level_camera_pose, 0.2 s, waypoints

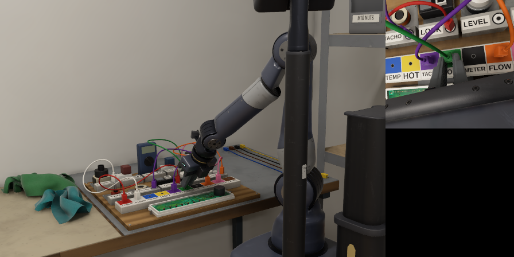R -32 487 1388, -36 81 47, 79 0 61, 13. Base. Camera 547, -1 22 98, 100 3 0
R492622597464581547579500561013 B500500500

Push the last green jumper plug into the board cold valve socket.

R492624597464581546579500561000
